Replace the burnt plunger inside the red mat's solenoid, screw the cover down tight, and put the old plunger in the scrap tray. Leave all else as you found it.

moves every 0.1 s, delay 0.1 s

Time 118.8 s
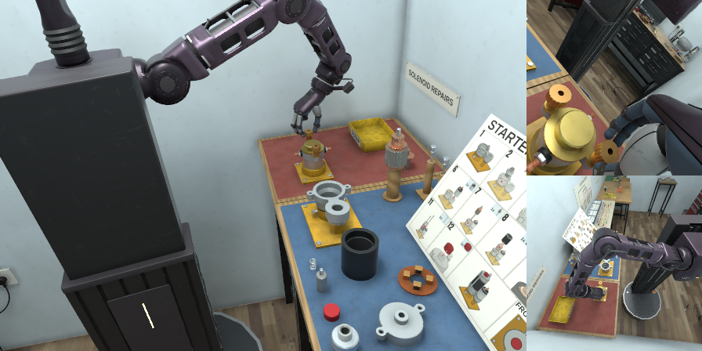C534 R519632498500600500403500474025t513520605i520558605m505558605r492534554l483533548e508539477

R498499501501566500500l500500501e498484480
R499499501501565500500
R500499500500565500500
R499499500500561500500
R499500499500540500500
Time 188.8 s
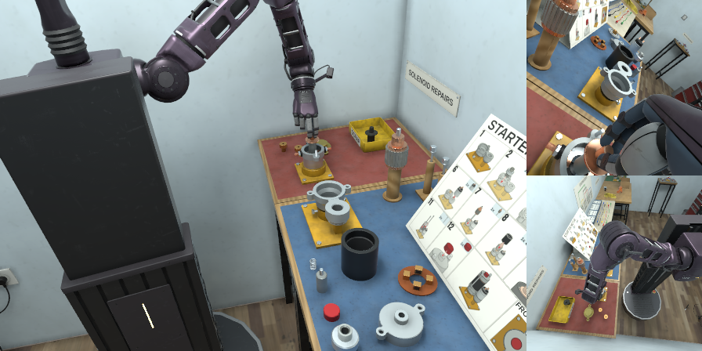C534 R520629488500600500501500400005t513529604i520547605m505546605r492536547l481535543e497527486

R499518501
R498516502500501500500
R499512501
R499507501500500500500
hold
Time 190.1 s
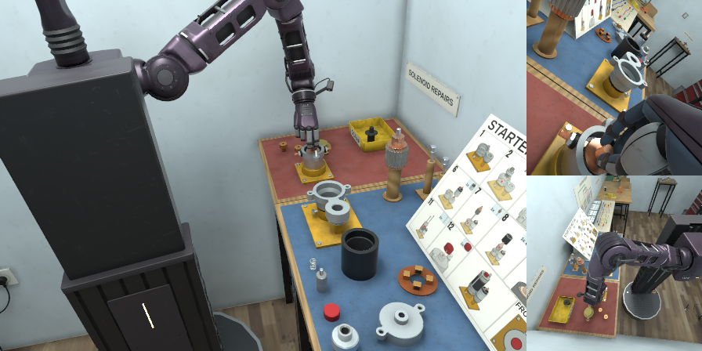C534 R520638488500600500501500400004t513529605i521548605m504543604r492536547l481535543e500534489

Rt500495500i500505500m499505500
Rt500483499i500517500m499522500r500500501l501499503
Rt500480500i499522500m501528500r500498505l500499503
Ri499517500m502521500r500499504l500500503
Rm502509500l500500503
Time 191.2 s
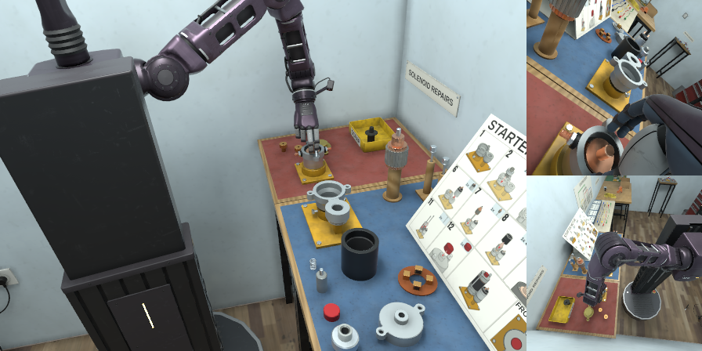C534 R520638489500600500501500400050t514508605i520570606m505572605r492534555l482533549e500534489

R498489499500476500500t497495499i500507499
R499480503500454500500
R503477524500440500500t495495500i500502500
R508482548500436500500t497497500i500497500
R514494564500436500500t501501500e490497510
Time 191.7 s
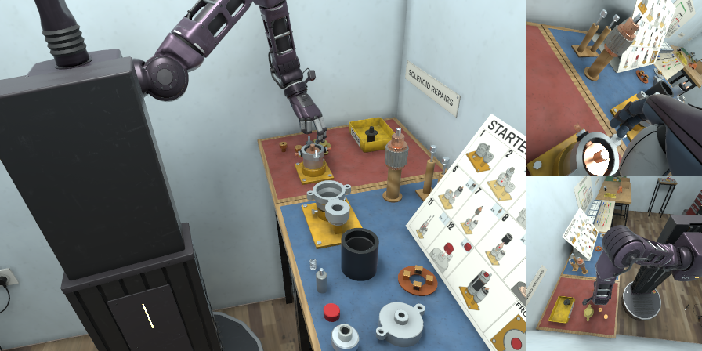C534 R521631494500600500558500419058t511504604i520576605m506572605r492534555l482533550e493526492

R516506566500437500500t502503500i500497500e502508507
R514525558500437499500e516524505
R510540545501441499500
R505546527501461500500
R502541513
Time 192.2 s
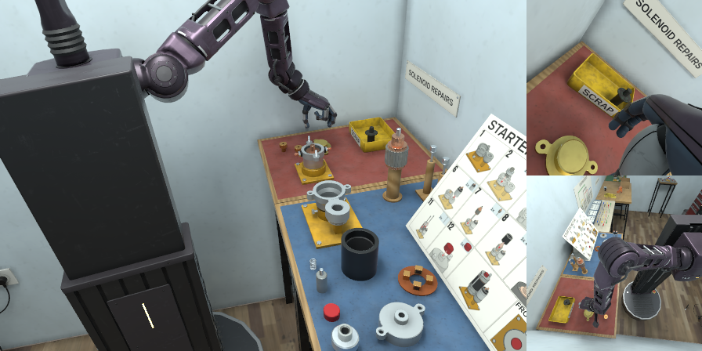C534 R528641521500600499600500508054t512506604i520573605m506572605r492534555l482533550e495532496

R501524503
hold
R499501499
R499500499501500500500
hold
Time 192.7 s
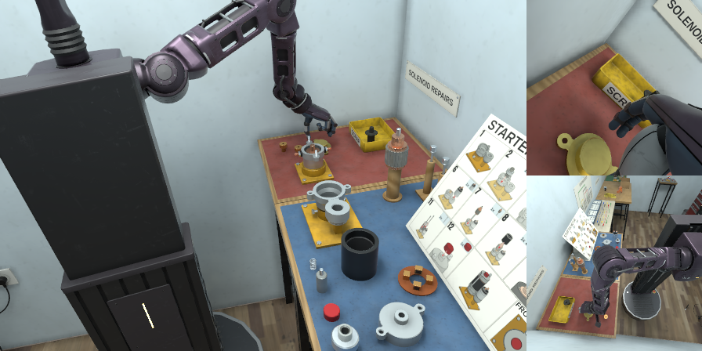C534 R528649523500600499599500515054t512506604i520573605m506572605r492534555l482533550e501543495

hold
hold
hold
R500506500t500506500i500494500m500495500
R501512500
R501516499t500506500i500494500m500495500
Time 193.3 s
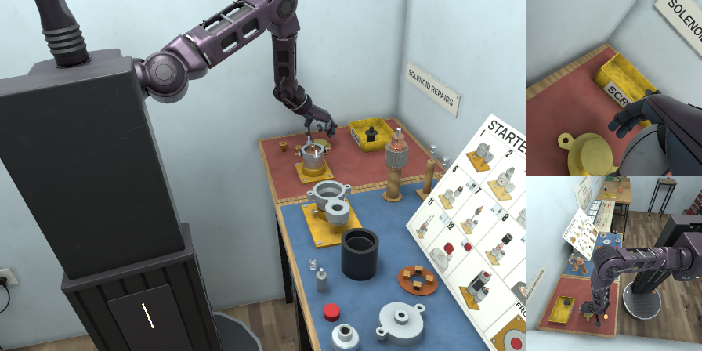C534 R529651523500600500599500515048t512509604i520569605m506570605r492534555l482533550e502544494

R500515500t500504500i500495500m500495500
R499511500t500504500i500495500m500495500
R499507499t500504500i500495500m500495500
Rt501503500i500499500m500499500
Rt501509499i499497500m500497499r500500498l500500499
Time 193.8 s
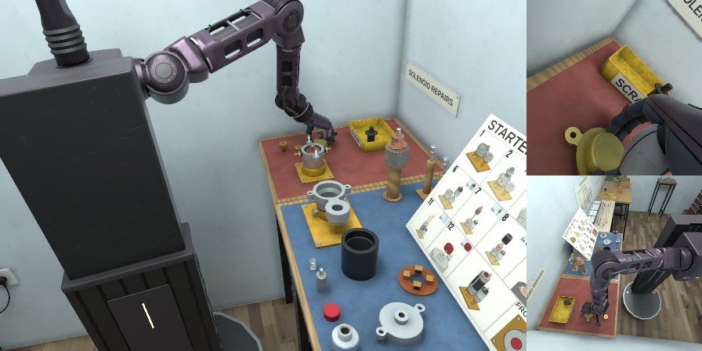C534 R529656523500600500599500515039t512513604i520564605m506565605r492534555l482533550e505550493

Rt501515498i499494499m499494498l500500498
R499498500t501515498i499493499m499493498r500500497l501500498
R499489500t501515498i499492499m500492499l501500498
R499477500m500492498r500500498l501500498
R499464500500501500500r500500498l500500498e482464506
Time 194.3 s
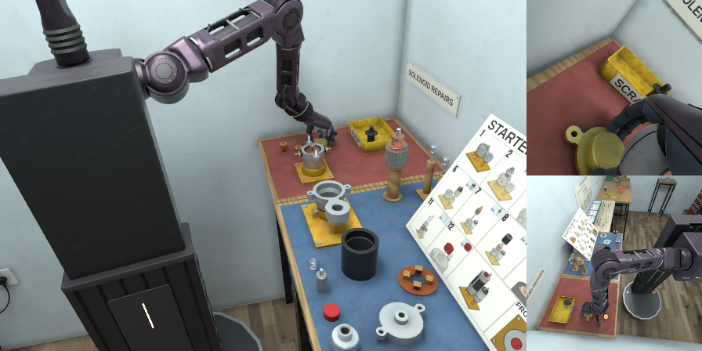C534 R529654523500600500599500515038t513514605i520564605m505565605r492534552l483533547e504550493

R498455498500502500500t500515497r500500498l500500498e477458505
R496446491500503499500e473450499
R494443481500504499500r500500498l500500498
R490454463500505500500
R487470447499506500500
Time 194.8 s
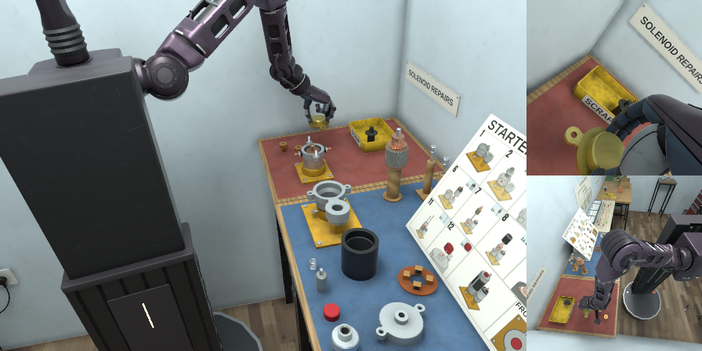C534 R528631518501600501599499511038t512514605i520564605m505565605r492533549l482533544e493528493

R485488437499505500500r500501499l500501499
R484500437499503500500
R486512450
R490517466
R494513484r500501499l500501499
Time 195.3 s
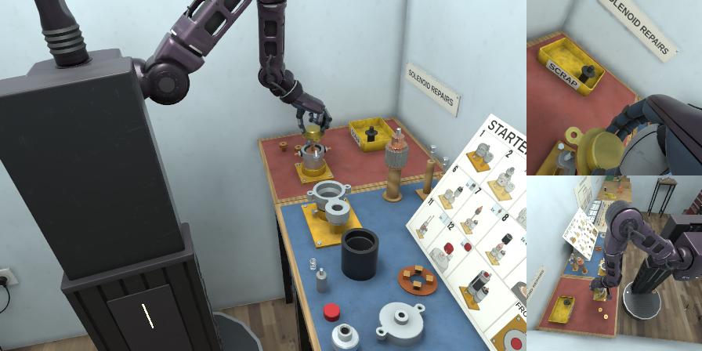C534 R521628491500600500600500505037t512514605i520564605m505565605r492534548l482534543e496519475

hold
hold
hold
Rr499501499
hold
R499501501
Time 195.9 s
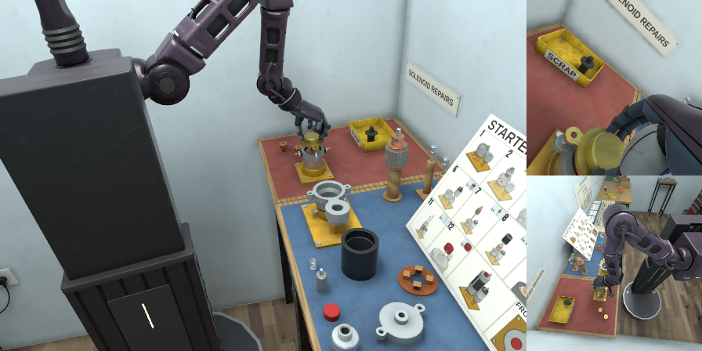C534 R520631488500600500600500505037t512514605i520564605m505565605r492536547l482535542e499522473

R499502501
R499503501
R499503500
R499504500
R499506500
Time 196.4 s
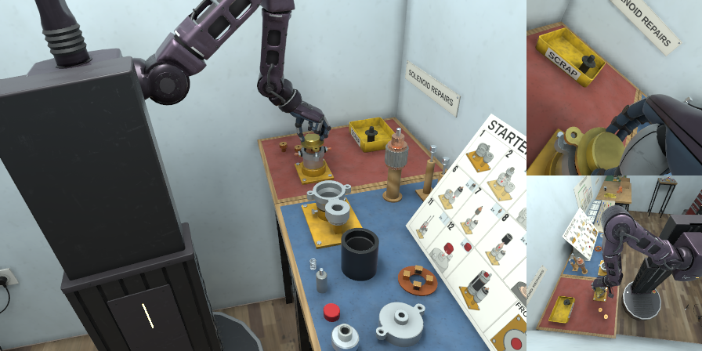C534 R520632489500600500600500505037t512514605i520564605m505565605r491536547l482535542e500523473

R499508500
R498508500
R499507500
R499505500
hold
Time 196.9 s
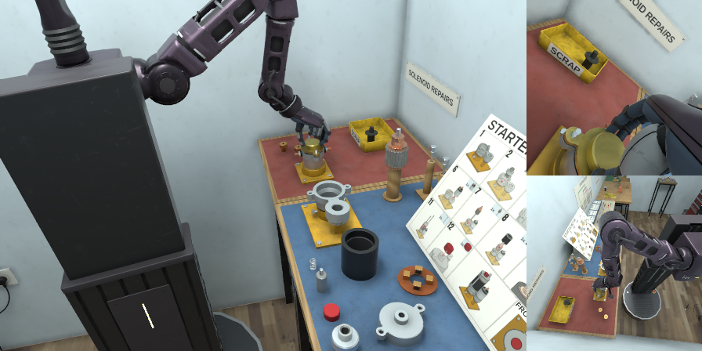C534 R520636489500600500600500505037t512514605i520564605m505565605r491536547l482535542e503527474

hold
hold
Rt500508499i500496500m500496500
Rt500501500i500499500m500499500
Rt500498500i500502500m500502500
Rt500496500i500504500m500504500
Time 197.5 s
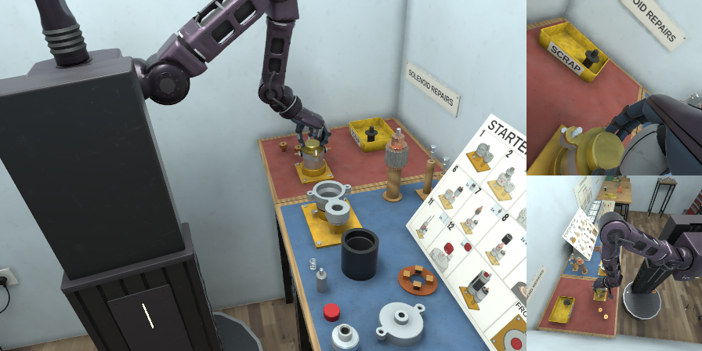C534 R520636489500600500600500505040t512513605i520564606m505565605r491536547l482535542e503528474

hold
Rm500501500
Rr500500501l500499501
Rr500498505l500498504
R499495500500498500500r500499504l501497504e496495502
R499487500500497500500r500499506l501499505
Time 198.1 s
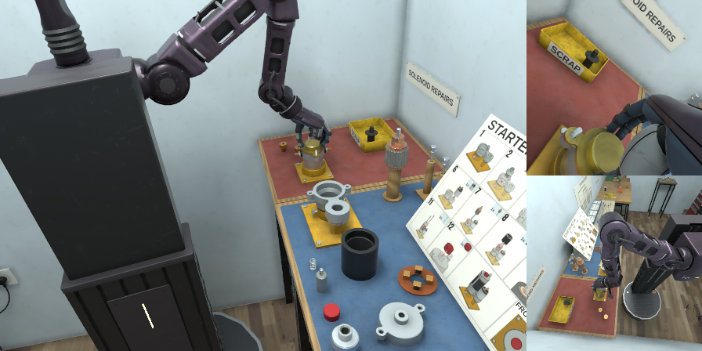C534 R520636489500600500600500505046t512510605i520568606m505568605r491535548l481534544e503528474

R491481512500494500500
R478482533500492500500r500500504
R467489551500490500500r500500502l500500502e485495524
R461497561500490500500e488504532
R462510560500490500500e496520535
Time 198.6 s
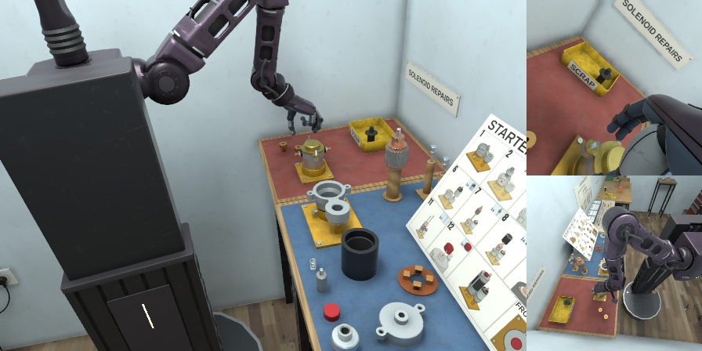C534 R514630499500600500599500516046t512510605i520568606m505568605r491534555l482533549e497522478

R466527553501489500500e508539535
R475540539501490501500
R486543522501493501500
R494533508501496500500
R498517501
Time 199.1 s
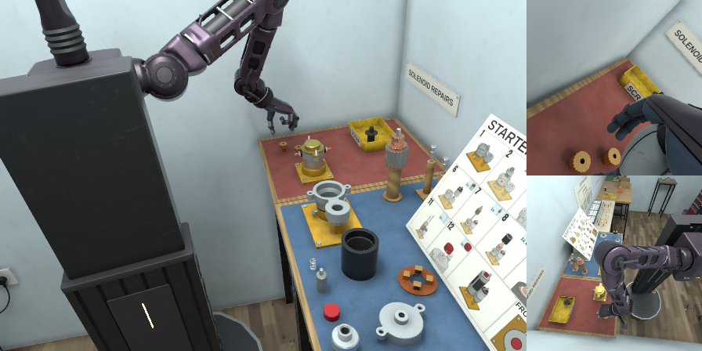C534 R500642522500600499595500532046t512510605i520568606m505568605r491534555l482533550e500539493

R499505499501499500500
hold
hold
hold
hold
hold
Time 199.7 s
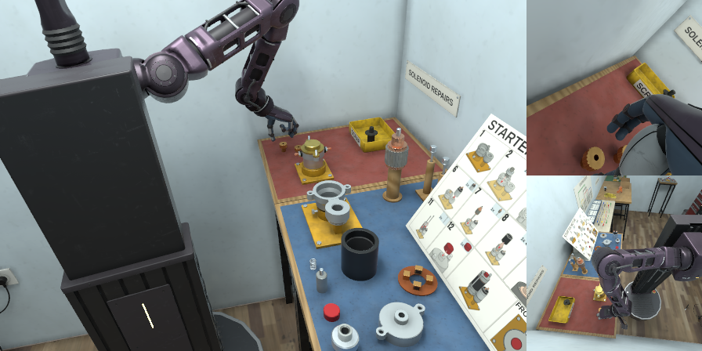C534 R500647522500600500594500534046t512510605i520568606m505568605r491534555l482533550e503545493

hold
R499500499
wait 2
R499506500t501505500i500495500m500495500
R499512499
R500516499t500505500i500495500m500495500
R500516499t500504500i500494500m500495500e505518500
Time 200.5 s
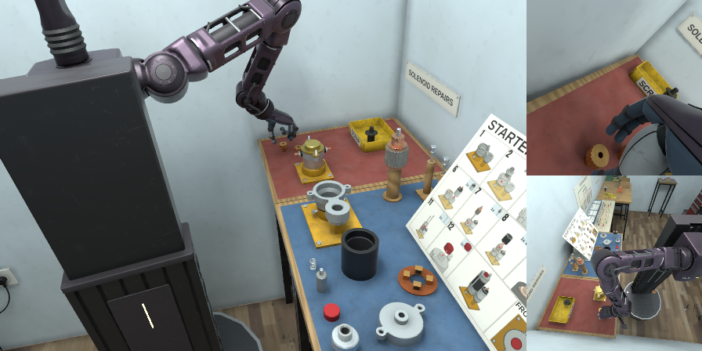C534 R500650522500600500594500534038t513513605i520564606m505564605r491534555l482533550e504548493

R499512500t500504500i500494500m500495500
R499506500t500504500i500494500m500495500
R499502500t500505500i500494500m500495500
Rt500505500i500494500m500495500
Rt500505500i500494500m500495500
